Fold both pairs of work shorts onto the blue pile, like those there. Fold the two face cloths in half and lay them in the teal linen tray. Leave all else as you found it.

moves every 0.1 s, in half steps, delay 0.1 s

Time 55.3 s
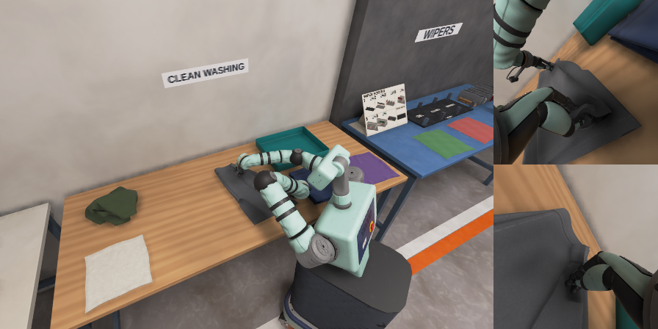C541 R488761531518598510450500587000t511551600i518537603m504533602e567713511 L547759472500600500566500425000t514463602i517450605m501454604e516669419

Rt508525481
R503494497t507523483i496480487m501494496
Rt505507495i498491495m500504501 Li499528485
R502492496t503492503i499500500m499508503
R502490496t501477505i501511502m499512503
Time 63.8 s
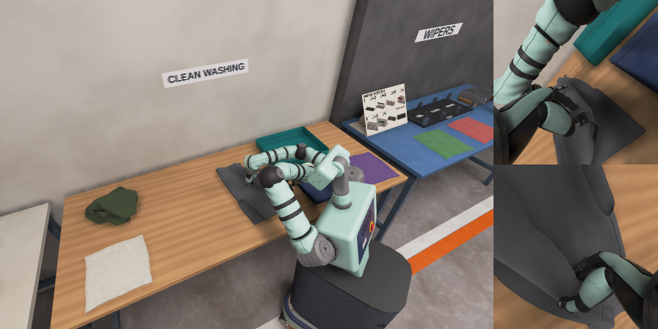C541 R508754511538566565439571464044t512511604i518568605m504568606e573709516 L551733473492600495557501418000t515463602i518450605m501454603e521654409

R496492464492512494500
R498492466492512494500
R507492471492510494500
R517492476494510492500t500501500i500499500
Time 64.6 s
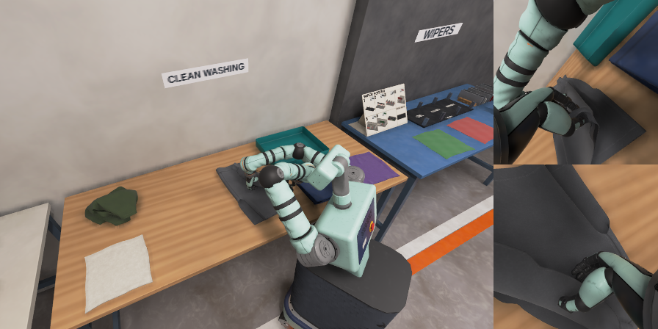C541 R512752499555567550441574466043t512512604i518567605m504567605e568704512 L551733473492600496557501418000t515463602i518450605m501454603e521654409

R521494491
R521492503
R520492509t501504500i500497500m500499500
R520492509t500501500i500499500
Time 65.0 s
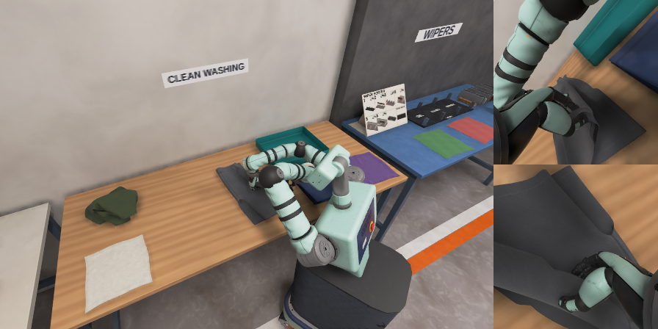C541 R516752498558567546442574466042t512512604i518567605m504567605e570703514 L551733473492600496557501418000t515463602i518450605m501454603e521654409

R520492509t500504500i500497500
R519492508t500499500i500500501
R514494504i500501500
Ri500501500
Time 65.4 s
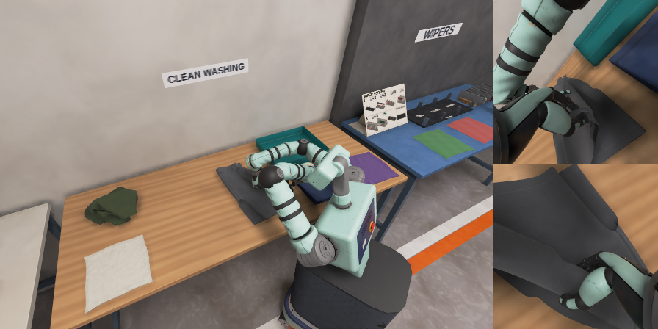C541 R520751500558567546442574466038t513515604i518565606m504566605e574702517 L551733473492600496557501418000t515463602i518450605m501454603e520654409

hold
hold
R490496510501498502500
R482496522503496503500m500501500
R479498525503496503500i500499500m500499500
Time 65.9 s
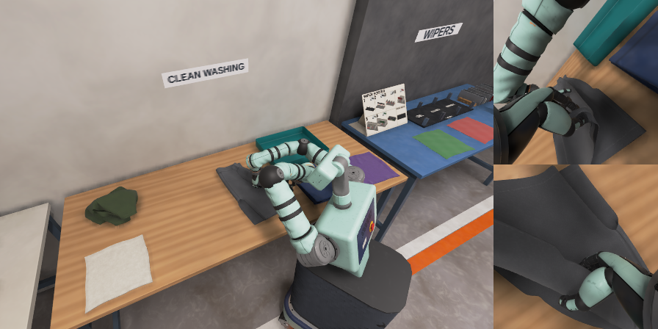C541 R520751502558567546442574466040t513513604i518565605m504566605e574702518 L551733473492600496557501418000t515463602i518450605m501454603e521654409

R478496523503496503500t500501500
R479496525504496505500t500504500i500497500
R479496525504496505500t500501500i500499500
R479496525503496503500
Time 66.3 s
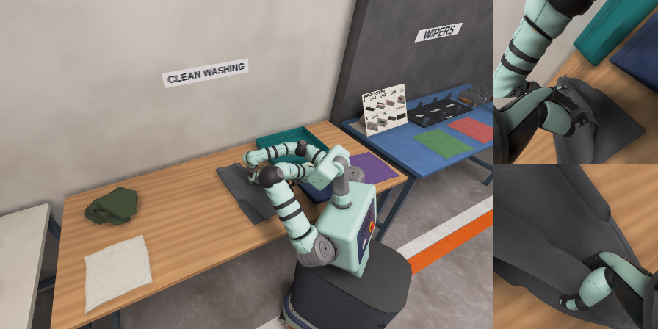C541 R514751508555568549441573466038t513514604i518564605m504565605e573703516 L551733473492600496557501418000t515463602i518450605m501454603e521654409

R479498525504496505500m500499500
R479498525504496505500
R479496525504496505500i500499500m500501500
R481496524504496505500i500499500m500499500
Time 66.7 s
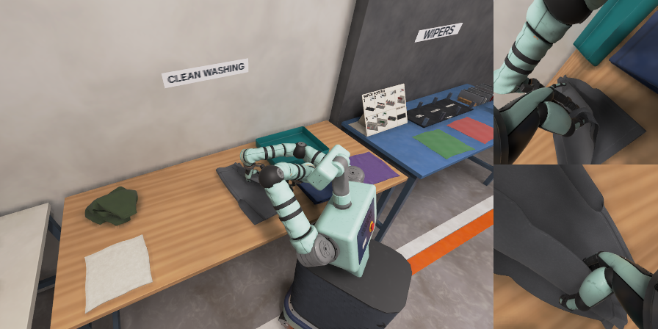C541 R509751514552568551440572465037t513515604i518564605m504564605e570705514 L551733473492600495557501418000t515463602i518450605m501454603e521654409

R483498524502496506500m500501500
R483500524502494506500t500504500i500497500m500499500
R483500524504494505500t500501500i501500500m500499500
R483500524502496506500t500504500i500497500
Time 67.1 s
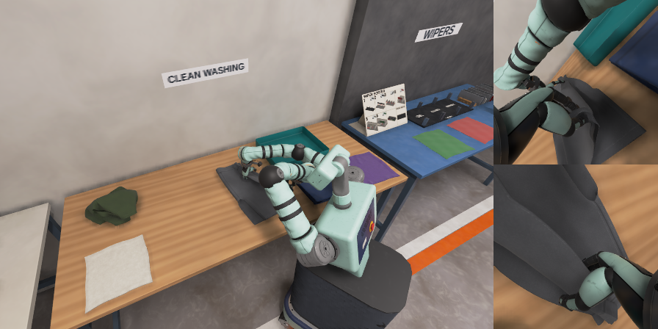C541 R504751520548569554439570464036t513515604i518562605m504565605e569707512 L551733473492600496557501418000t515463602i518450605m501455603e521654409

R483500524502496506500t500499500i500501500m500499500
R482500522502496506500t500499500
R483500524502496506500t500499500m500499500
R483500524504496507500
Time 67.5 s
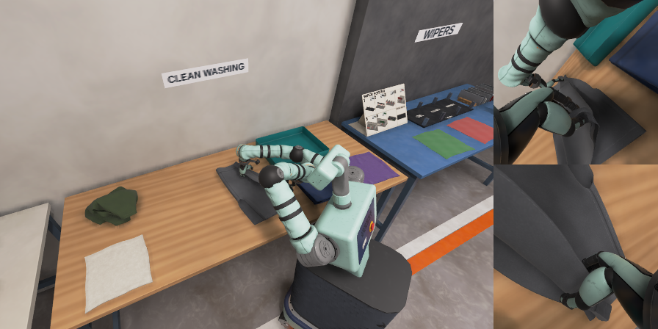C541 R500752526544570556437568463034t513516604i518562605m504563605e566708510 L551733473492600496557501418000t515463602i518450605m501455603e521654409

R485498523504496505500
R492496512503498503500
R500496500
hold
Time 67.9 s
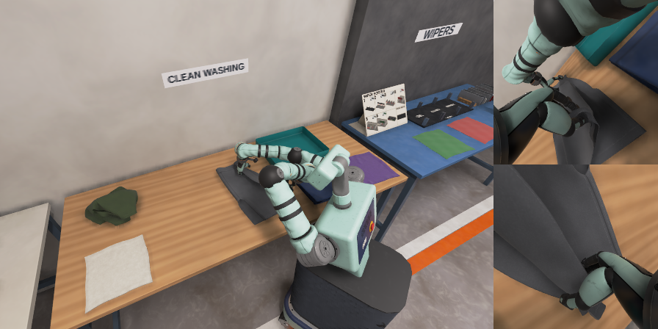C541 R496753531540571558436567463034t513516604i518563605m504563605e564708507 L551733473492600495557501418000t515463602i518450605m501455603e521654409

hold
hold
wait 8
R502498496t500502500i500497500m500498501
Rt500503500i500498500m500500501
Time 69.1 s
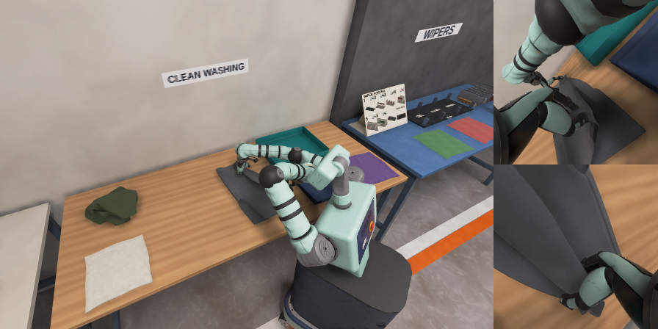C541 R496753531540571558435567463034t513516604i518563605m504563605e564708508 L551733473492600496557501418000t515463602i518450605m501455603e521654409

R502496496t501508499i500495499m500498500
R502496496t500504500i500496500m500495500
R502498496t500503500i500495500
R502498496t500502501m500495500
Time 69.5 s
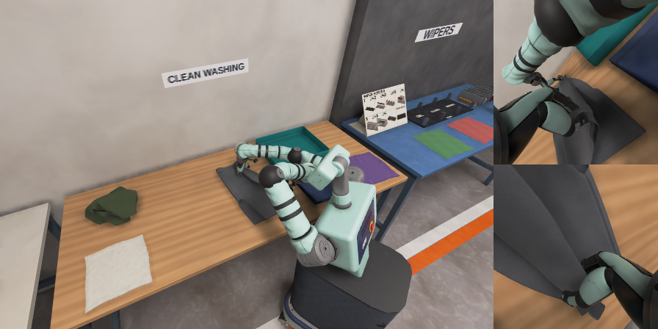C541 R496753531540571558435567463025t513522604i518558605m504560605e564708507 L551733473492600496557501418000t515463602i518450605m501455603e521654409

R502498496t500503500i500495500m500494500
R502498496t500504500i500495500m500495500
R502498496t500504500i500495500m500495500
R501498494t500504500i500495500m500494500
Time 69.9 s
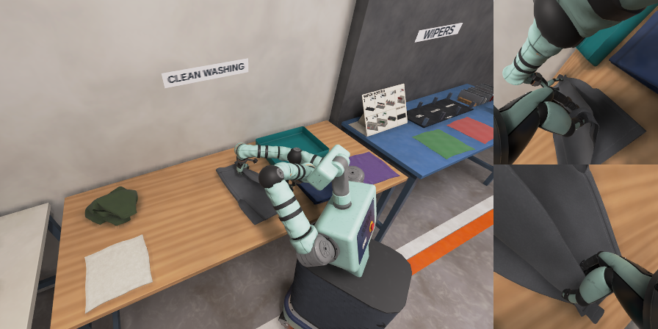C541 R495753531540571558435567463016t513524604i518553605m504553606e563709507 L551733473492600496557501418000t515463602i518450605m501455603e521654409

Rt500504500i500495500m500494500
R502496496t499504500i500495500m500494500
Rt499504500i500494500m500494500
Rt500504500i500494500m500494500
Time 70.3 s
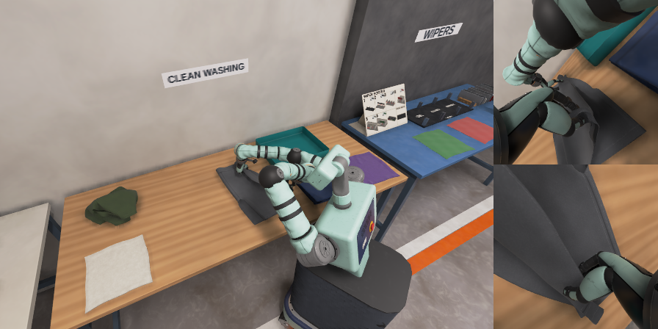C541 R495754530540571558435567463005t513529604i518547606m504547606e563709506 L551733473492600496557501418000t515463602i518450605m501455603e521654409

Rt500505500i500494499m500494499
Rt500506500i500494498m500494499
Rt500505499i500496499m500497499
Rt501511496i499492497m500496497
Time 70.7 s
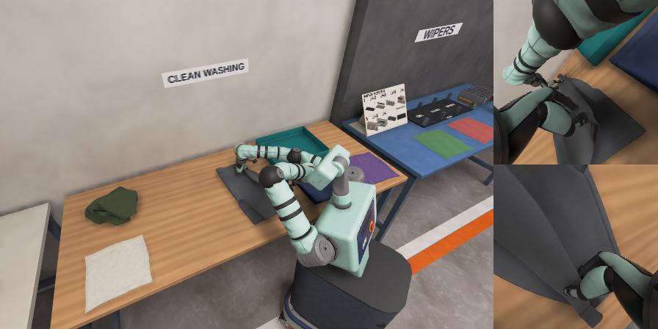C541 R495754530540571558435567463000t512530606i519542606m504541607e563709506 L551733473492600496557501418000t515463602i518450605m501455603e521654409

Rt502517494i498488495m500493496
Rt502522492i497486494m501491496
Rm501492496
Ri496490495
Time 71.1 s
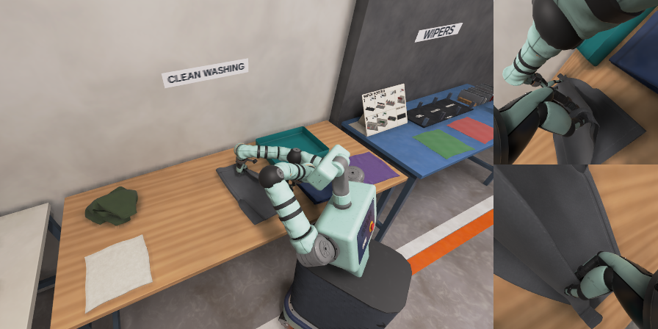C541 R495754530540571558435567463000t512531605i520539604m505541606e563709506 L551733473492600496557501418000t515463602i518450605m501455603e521654409

Lt504468479
R505496496
Ri498487494
Rt504520492 Lm503510495
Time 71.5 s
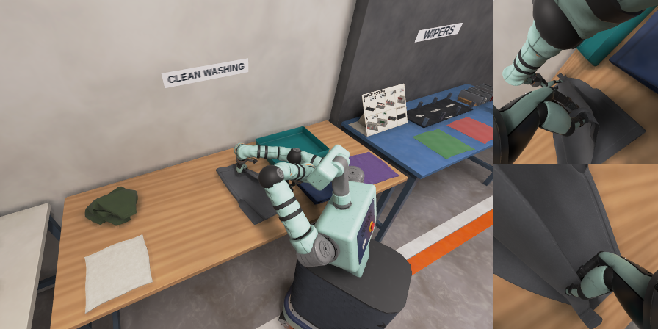C541 R495754530540571558435567463000t511531605i517540605m504541607e563709506 L551733473492600496557501418000t515462602i518450606m501455603e521654409

hold
hold
Lm503511494
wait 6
R502484496498498510500 L494484492501500502500
R499472493495498519500 L486472486501502504500
R499468493492500522500 L482468484502502506500
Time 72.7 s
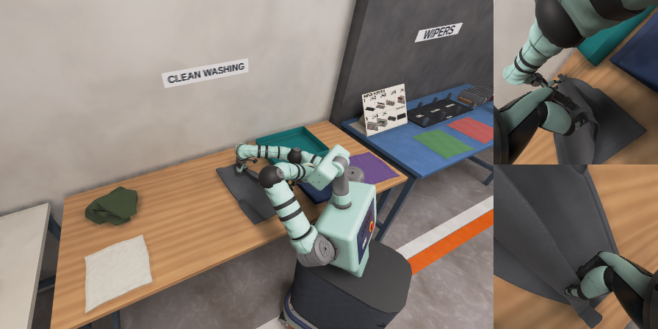C541 R495753530537573558434564462000t511531605i519539605m504541606e564708508 L550732473492600496557501418000t515462602i518450606m501455604e520654408

R498468494492500522500 L482468484502502506500
R496468495492500522500 L482468484501502504500
R496468495492500522500 L480470485499502506500
R498470494493498524500 L480470485499500506500
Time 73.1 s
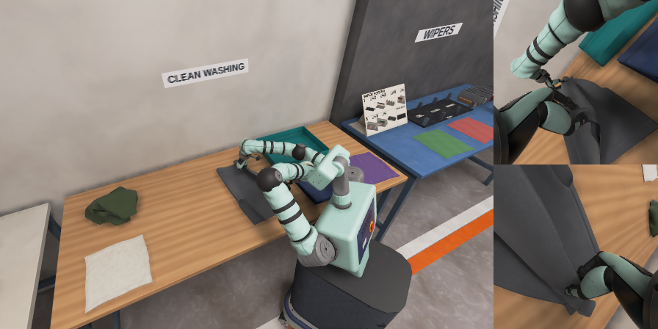C541 R493746529524581554424550458000t511531605i519539604m504541606e571707515 L546726469488599497555504416000t515462602i518449606m501455604e518650402

R498470494493498524500 L482470484501500504500
R495468494492500522500 L482468484502502506500
R495468494492500522500i497489495 L482468484501502507500i498529484
R494470492492500522500 L480468482501502507500e475506476
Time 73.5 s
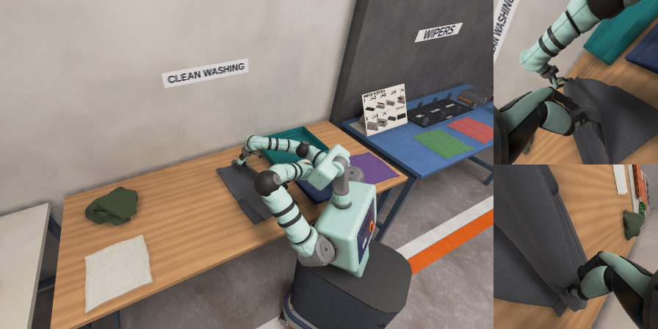C541 R491740528509587549417534456000t511531605i519539604m504541606e577707520 L541720467484599498554507416000t515462602i518449606m501455604e516648395

R492468491492500522500 L478468482501502504500e463518476
R485466489493500524500 L469466479502502506500e465512467
R480464485495500522500 L466462474502504506500
R479462484494502521500 L464460472502504506500
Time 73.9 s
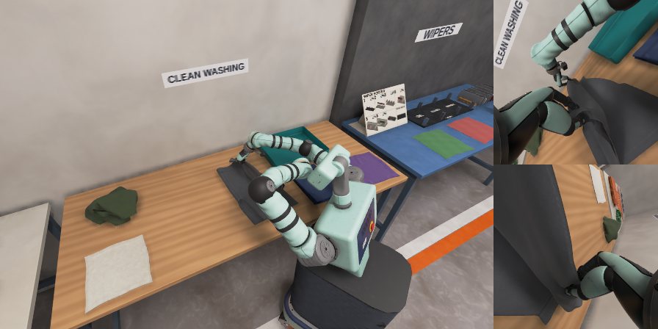C541 R488734526494590544413516454000t511531605i519539604m504541606e581708523 L535713463480598500552511415000t515462602i518449606m501455604e510649388

R478462482494502521500 L462460472502502509500
R476462483495502522500 L462458472502502509500
R476462483495502522500 L462458472501504507500
R475462482495502519500 L462460472501504507500
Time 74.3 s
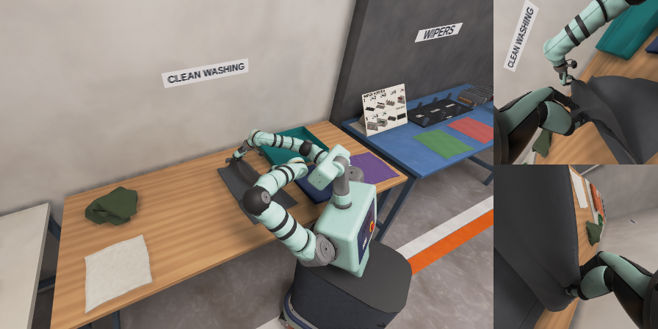C541 R482726523480589540411500455000t511531605i519539604m504541606e580708522 L526705457474597502549515414000t515462602i518449606m501455604e506649377

R473462480495502522500 L460460471504504507500
R473464480495502522500 L460462471504504507500
R473468480497504518500 L460466471502502506500
R471472480497504515500 L460472471502500506500
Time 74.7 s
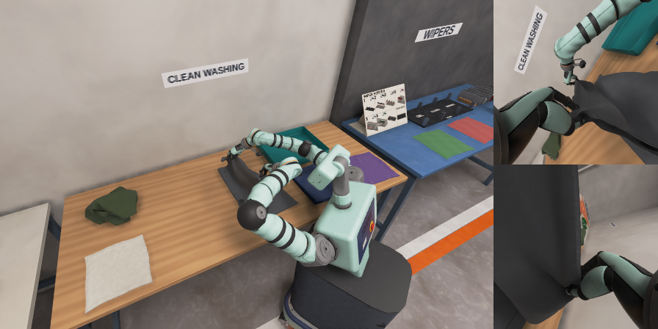C541 R476719519467587536411484457000t511531605i519539604m504541606e579708521 L517696451470595505545519412000t515462602i518449606m501455604e502652365

R467476478499504514500 L460480471
R463480476499504511500 L459486472503502503500
R461484475499506511500 L459488472
R463486474499506511500 L459488472503500503500
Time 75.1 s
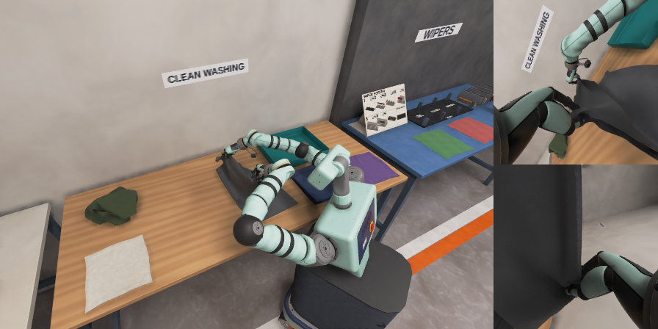C541 R466713513459584536412473461000t511531605i519539604m504541606e572707515 L506692444467594507543522412000t515462602i518449606m501455604e498658352

R464484475500506510500 L460486473504500502500
R464484475500506510500 L460488473504500502500
R467484475500504510500 L463488474
R481490487499502506500 L479492484
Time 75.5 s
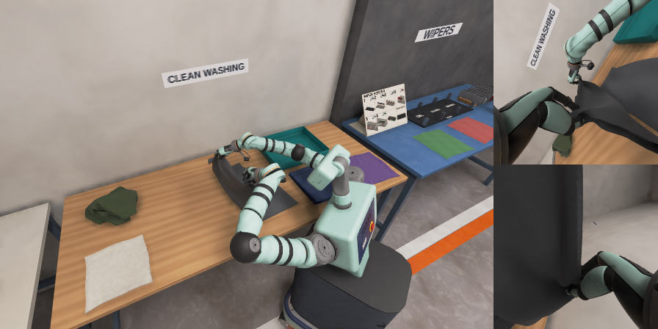C541 R458711509455581537412467465000t511531605i519539604m504541606e567706510 L497690439466594510542524413000t515462602i518449606m501455604e497663344

R497494497500502503500
L504496502
hold
hold
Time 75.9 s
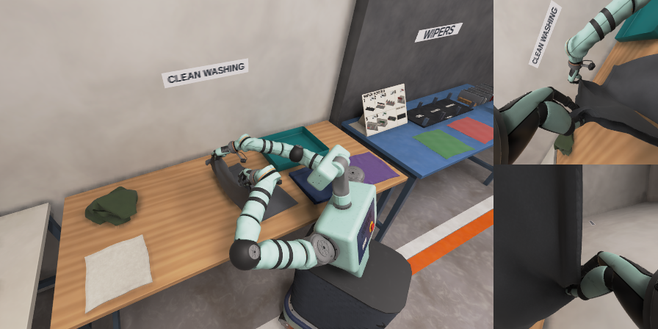C541 R455710507454580538413465466000t511531605i519539604m504541606e565705508 L494690437466593510542525413000t515462602i518449606m501455604e497664342

L503496497
R503498500 L504494499
hold
hold
